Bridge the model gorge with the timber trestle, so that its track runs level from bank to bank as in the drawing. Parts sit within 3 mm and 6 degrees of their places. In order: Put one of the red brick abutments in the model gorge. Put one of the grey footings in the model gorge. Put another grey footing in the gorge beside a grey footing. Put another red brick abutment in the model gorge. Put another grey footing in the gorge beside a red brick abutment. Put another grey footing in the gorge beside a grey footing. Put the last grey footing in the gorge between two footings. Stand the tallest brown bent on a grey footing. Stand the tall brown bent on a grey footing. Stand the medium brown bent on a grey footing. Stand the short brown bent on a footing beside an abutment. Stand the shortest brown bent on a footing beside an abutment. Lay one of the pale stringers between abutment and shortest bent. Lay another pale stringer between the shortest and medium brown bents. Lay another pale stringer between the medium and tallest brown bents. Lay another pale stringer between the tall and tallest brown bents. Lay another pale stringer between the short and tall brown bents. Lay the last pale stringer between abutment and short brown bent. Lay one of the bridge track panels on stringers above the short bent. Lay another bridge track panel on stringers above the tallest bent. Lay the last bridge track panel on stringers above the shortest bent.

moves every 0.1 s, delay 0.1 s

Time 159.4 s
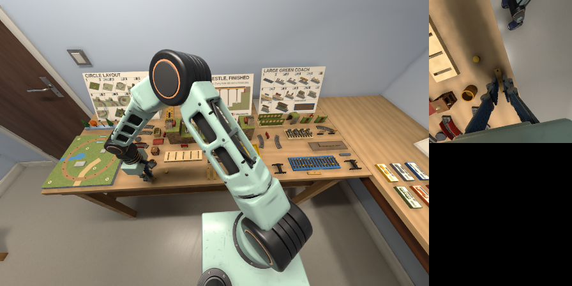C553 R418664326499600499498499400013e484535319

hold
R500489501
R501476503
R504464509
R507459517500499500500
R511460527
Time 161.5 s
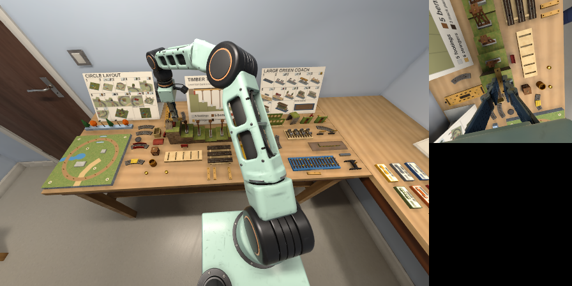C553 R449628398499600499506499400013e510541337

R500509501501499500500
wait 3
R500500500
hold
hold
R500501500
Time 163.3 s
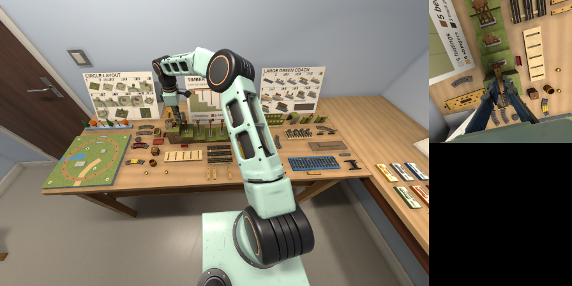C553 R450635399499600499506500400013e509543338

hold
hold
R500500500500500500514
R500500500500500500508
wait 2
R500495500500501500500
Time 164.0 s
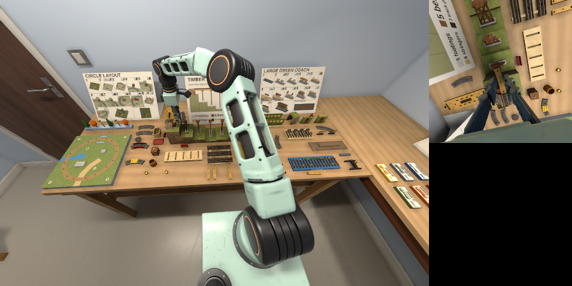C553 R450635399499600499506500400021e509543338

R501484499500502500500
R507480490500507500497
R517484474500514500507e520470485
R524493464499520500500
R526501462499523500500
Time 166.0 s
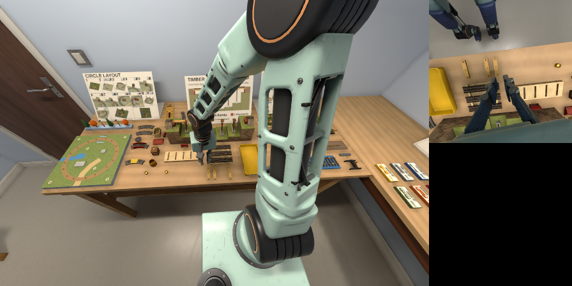C553 R489650337499600499401499487018e522507302

R504521494
R501514498
R500505500500500500500
hold
hold
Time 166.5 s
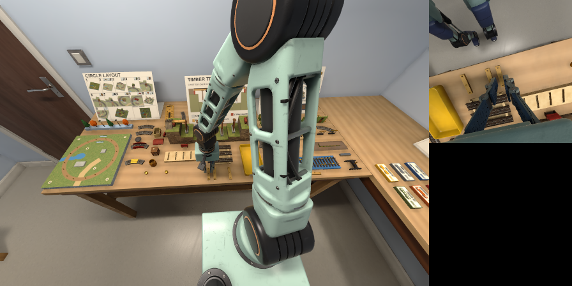C553 R491658334499600499400499495018e519510306

hold
hold
R500508500
R501516501
R500520501
R500519500
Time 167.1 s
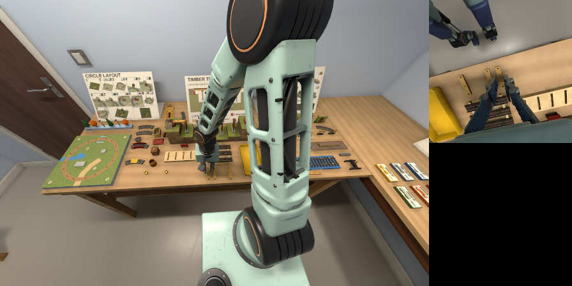C553 R491663334499600499400499495019e516513311

R501513500
R500507500
hold
hold
hold
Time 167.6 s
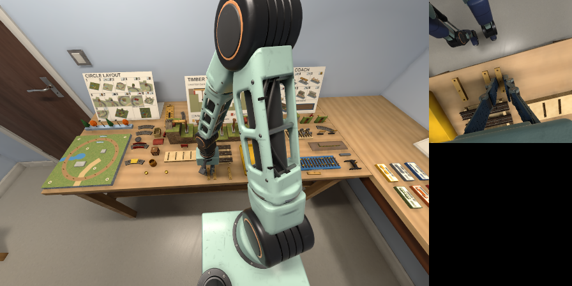C553 R491668334499600499400498495018e513515314

R500500500500500499491
hold
R500500500500500500500
hold
R500498500
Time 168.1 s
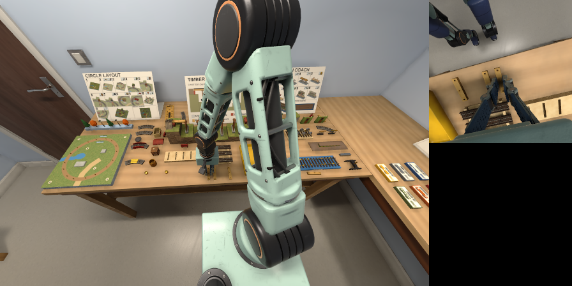C553 R491668334499600499400499495014e513515313

R500493499500500500495
R500491499
R500493500
R500496501
hold
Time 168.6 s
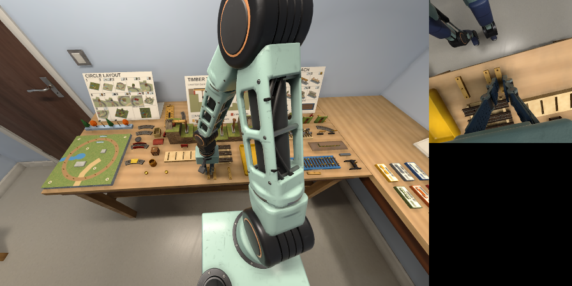C553 R491665334499600499400499495013e515513311

hold
hold
R499489502500504500500
R498477506500509500500
R494468515500516500500e514487483
R490465526499521500500
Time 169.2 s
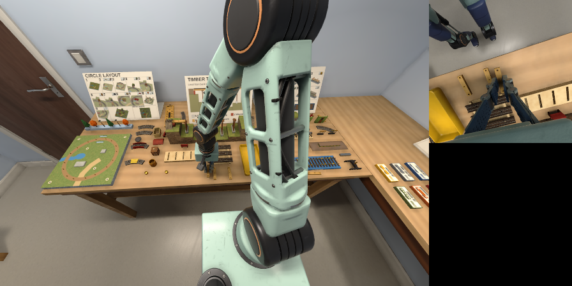C553 R490658337499600499400499504013e519509306

R488468533499524500500
R488474534500525500500
R487478534500526500500
R487482534500526500500
R487484535500525500500
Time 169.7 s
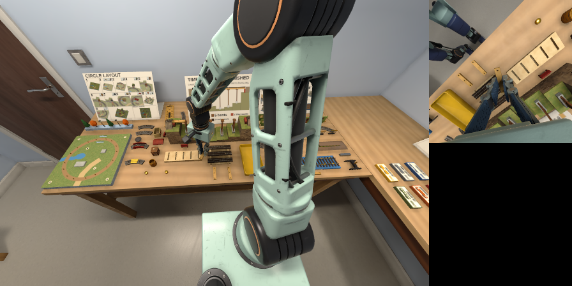C553 R484642354499600498413500549013e518509305

R488485534501525500500
R488486534501525500500
R488486534500525500500
R487486535500525500500
R486486537501525499500
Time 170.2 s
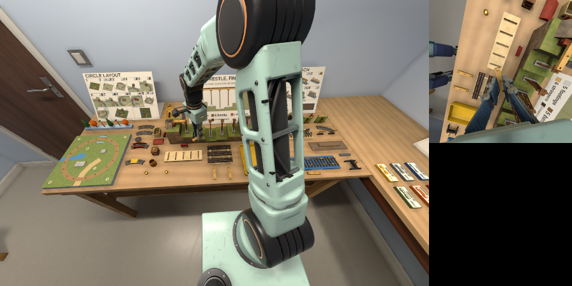C553 R477634373499600498446501584013e512515312

R486486539501525499500
R485487542501525500500
R484490541501522500500
R486495537501517500500
R491505524501510500500
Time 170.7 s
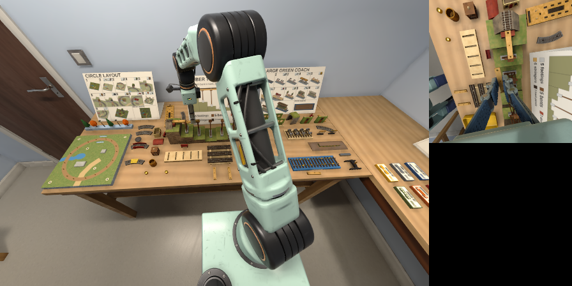C553 R469627395499600498489502599013e503527323

R496512510501505501500
R499509503
hold
hold
hold
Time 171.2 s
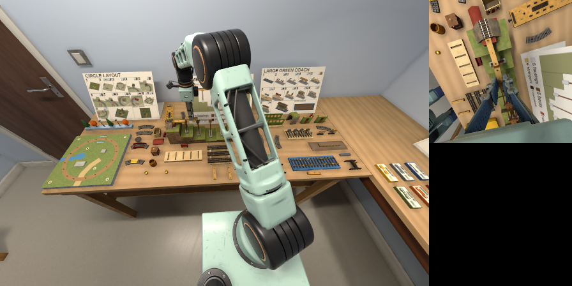C553 R467631400498600499496501600013e502530325

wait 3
R500502499
R499504499
R499505500500501500500
R499505500
R499504500
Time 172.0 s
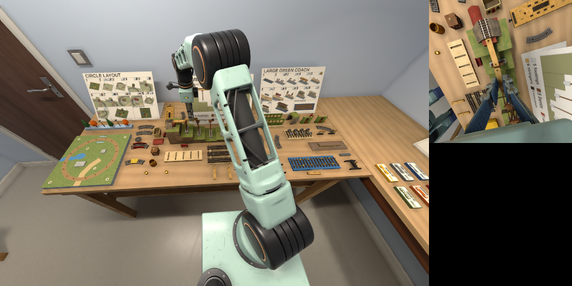C553 R467632400498600499497501600013e502530326

R500504499
R500503499
hold
R499501500
R499503500
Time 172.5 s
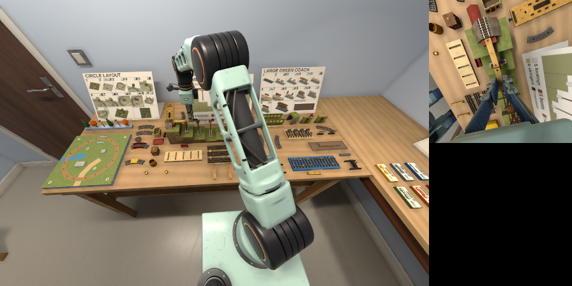C553 R467634399498600499497501600013e502530326

R500505500
R500505500
hold
hold
hold
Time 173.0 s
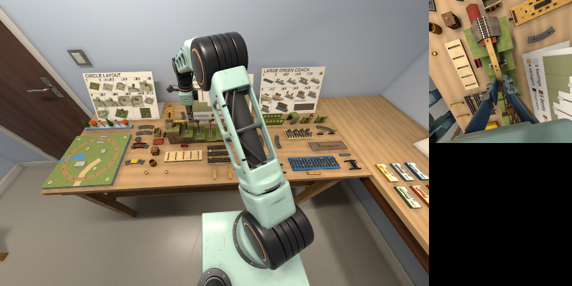C553 R467635399498600499497501600013e501531326

R500501500500500500514
R500501500500500499508
hold
R500500500500500500500
R500497500
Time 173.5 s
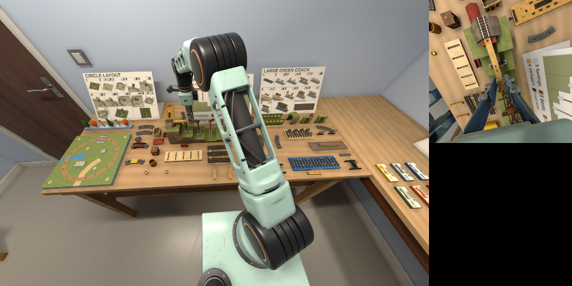C553 R467636399499600499497501600021e501531326

R501487499500498500500
R503480493500494500503
R511481478500488500500
R518488465500482500500
R521497460500478500500e523471476
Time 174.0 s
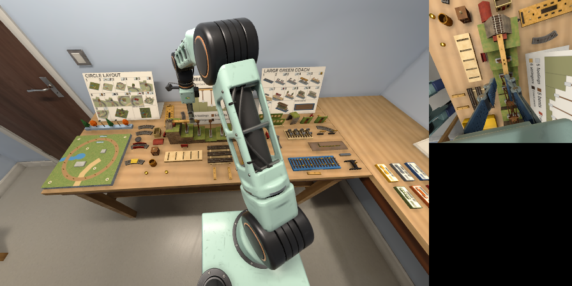C553 R471628391499600500479500598024e506521318

R520504460499476500500
R518508464499476500500
R517509465499476500500
R516509466499477500500
R516509468499477500500
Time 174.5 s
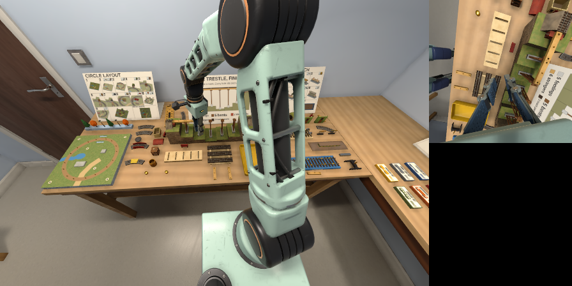C553 R481632370499600500438499578024e516511307

R516510468500476500500
R516510468500476500500
R516511468499477500500
R516513468499477500500
R516515468500476500500
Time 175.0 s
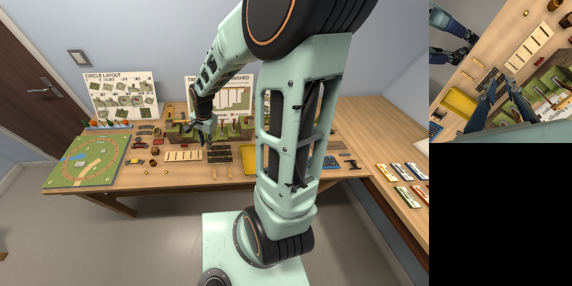C553 R490638352498600500410499543024e522506299

R516518467500476499500
R516524467499476499500
R515528470499478500500
R511531478500482500500
R507530487500486500500
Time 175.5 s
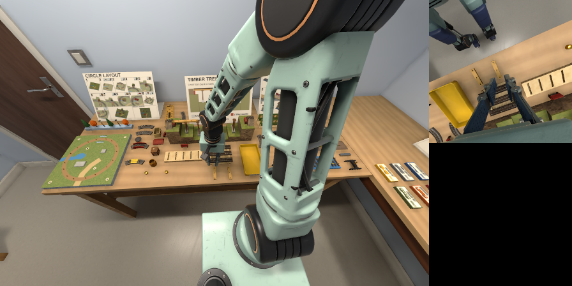C553 R498652336499600500400499501024e523506300

R503524494
R501516498500498500500
R500508499
R500502500
hold
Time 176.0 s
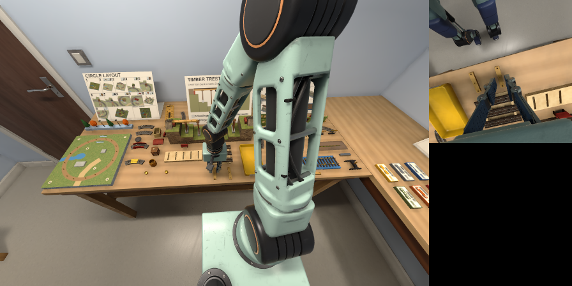C553 R499659335499600500400499495024e521509306

hold
hold
R501507501
R502514501
R502518501
R501517500
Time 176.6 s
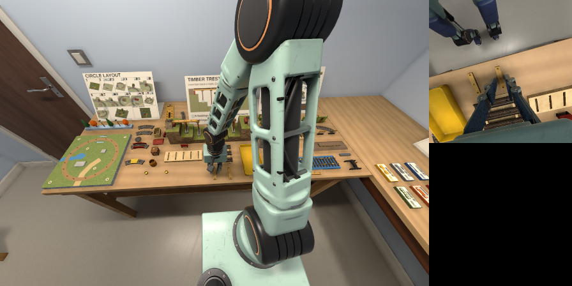C553 R499665335499600499400499495024e519512311

R500512500
R500507500
hold
hold
hold
R500500500500500500485
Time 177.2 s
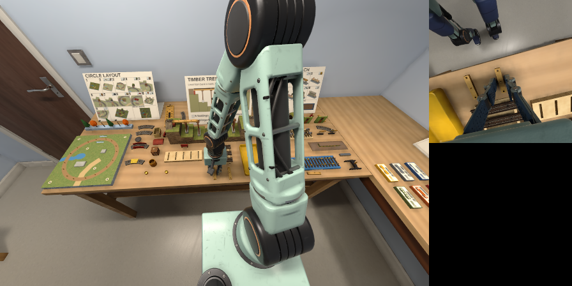C553 R499668335499600500400498495024e517515314

hold
hold
hold
hold
R500500500500500500495
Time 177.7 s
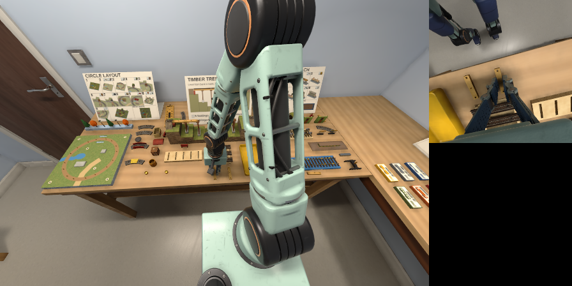C553 R499668335499600500400498495013e517515314

R500497500
R500493500
R500491500
R500493500
R500496500
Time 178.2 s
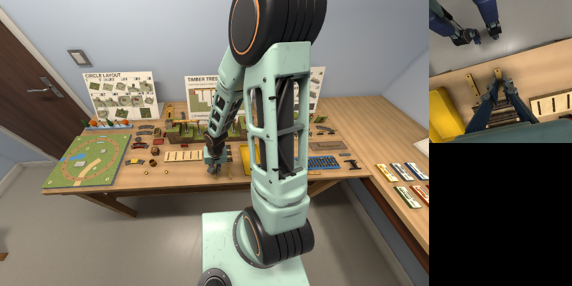C553 R499665335499600500400499495013e519512311

hold
hold
R499489504500496500500
R498478509500491500500
R496472519500484500500
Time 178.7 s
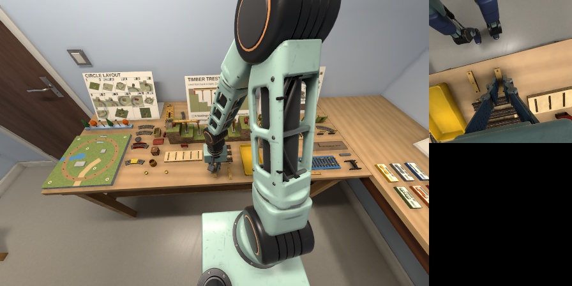C553 R499660337499600500401499488013e522510307

R493471529500478500500
R492473535499476500500
R492477535500476500500
R492481534500475500500
R492483533500475500500
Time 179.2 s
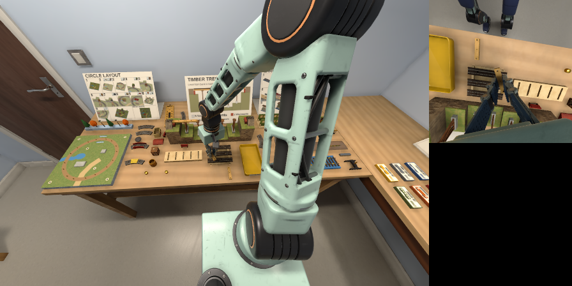C553 R495646354499600499416499446013e529510308

R492484533501475500500
R493485532501475500500e510509515
R492485533500475500500
R492485534500475500500
R492485534501475500500
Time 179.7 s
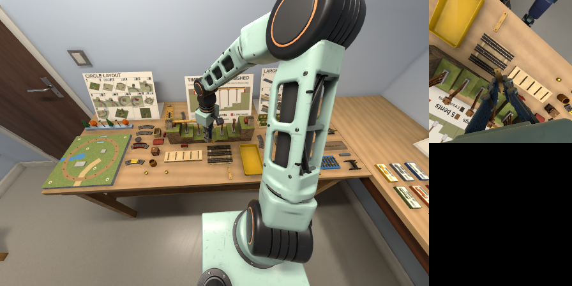C553 R490637373499600499451499413013e534515317

R491485535501475500500
R491485538501475500500
R490486540500475500500
R490488540500478500500
R491494537501482500500
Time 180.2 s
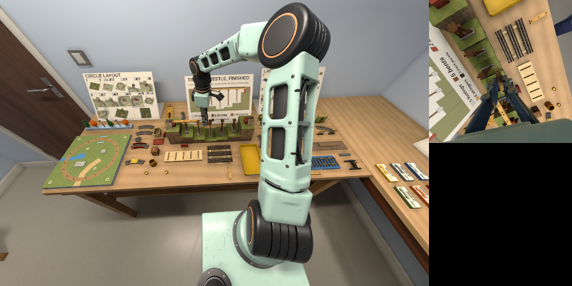C553 R486629394499600498495498400013e534526329

R494504524501489501500
R497511510501495500500
R499509502501498500500
hold
hold
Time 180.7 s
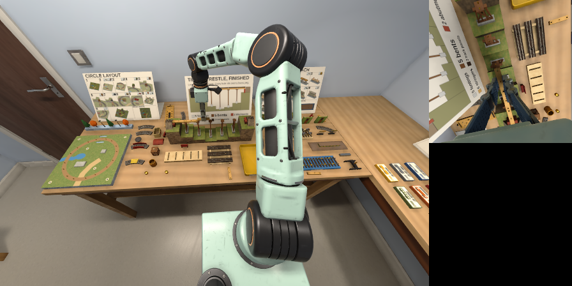C553 R484631400499600499506499400013e532532333

hold
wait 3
R501501500
R501503501
R501504502
R500504501
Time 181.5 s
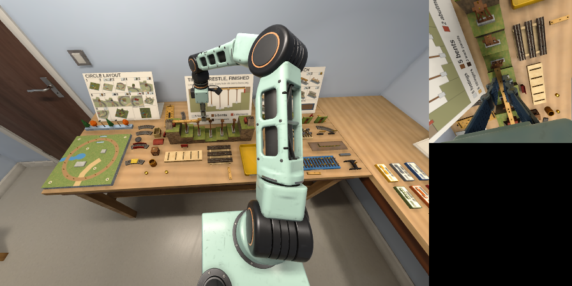C553 R484632401499600499506499400013e532532334

R500503500
hold
R500501500
R500502500
R500504500
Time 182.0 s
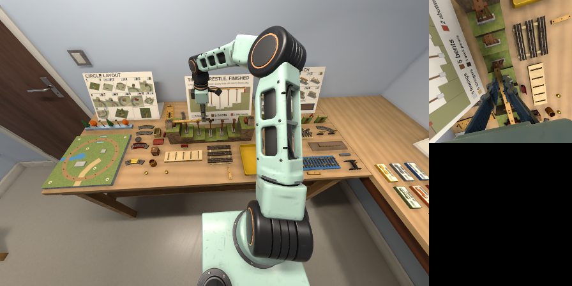C553 R484634401499600499506499400013e532533334

R500505500
R500504500
hold
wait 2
R500501500500500500515
R500501500500500500508
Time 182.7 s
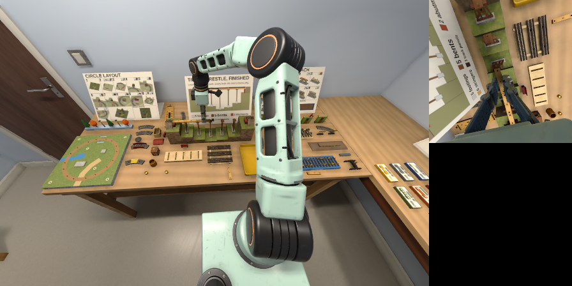C553 R484635401499600499506499400013e532533335

hold
hold
R501493500
R502482499500501500500
R512475494500504500540
